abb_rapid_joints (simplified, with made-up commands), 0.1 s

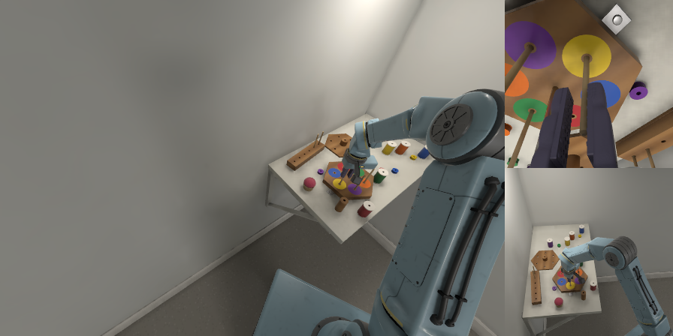R joints -3 37 11 101 -23 50 -18, 572 102 86, 1 1 -100, -41 91 0, 14. Torso joints 521. Base. Camera 10 218 655, 59 28 -76, 43 -90 0
MoveAbsJ [-3.2,36.5,11.4,100.8,-22.8,49.8,-18.1], v10, fine, tool0;
g_MoveTo 14.0;
Set_torso [521.2];
Set_base [0.0,0.0,0.0];

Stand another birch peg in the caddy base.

MoveAbsJ [-3.4,35.2,11.7,99.4,-23.2,53.1,-19.1], v100, fine, tool0;
g_MoveTo 19.0;
